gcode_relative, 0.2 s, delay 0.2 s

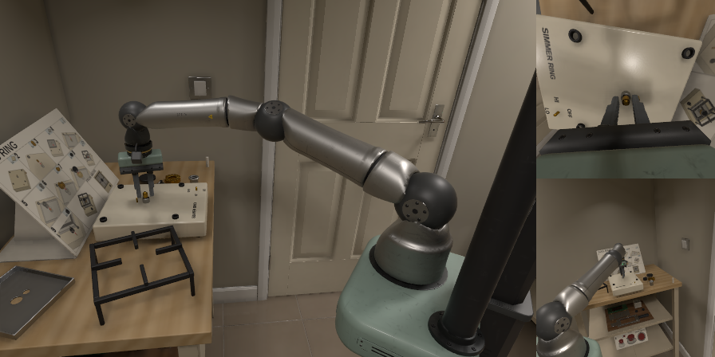R 745 103 90, 0 0 -100, 64 77 0, 23. Base. Camera 25 686 582, 43 -78 -45, -87 -50 4

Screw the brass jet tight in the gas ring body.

G91 G1 X0.0 Y-0.3 Z0.4 A0.0 B0.0 C15.6 S22.8
